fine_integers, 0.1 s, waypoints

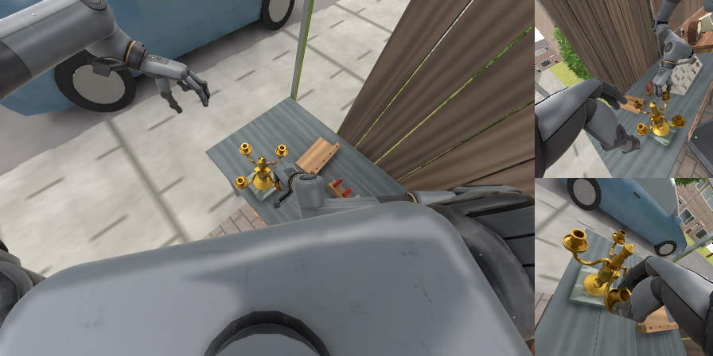R 352 -112 211, 4 2 -100, 98 17 4, 20, tips 17 27 123, 25 65 125, 6 63 125, -14 43 56. L 553 128 447, -26 -19 -95, 0 98 -20, 67, tips 17 -5 124, 27 -88 125, 6 -88 125, -13 -41 67. Base. Head -11 66. Camera 108 -11 835, 40 -8 -91, -19 -98 0
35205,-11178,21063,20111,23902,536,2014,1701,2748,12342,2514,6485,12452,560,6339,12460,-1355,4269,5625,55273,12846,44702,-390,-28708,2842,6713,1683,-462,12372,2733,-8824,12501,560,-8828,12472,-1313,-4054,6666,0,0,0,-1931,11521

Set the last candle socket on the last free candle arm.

35230,-11167,20896,20112,23901,537,623,1782,3700,12121,2517,6069,12343,560,5840,12268,-1325,4141,5760,55360,12872,44635,-442,-28701,2713,6739,1715,-458,12377,2703,-8844,12500,560,-8814,12473,-1334,-4056,6584,-1,-1,4,-1935,11522
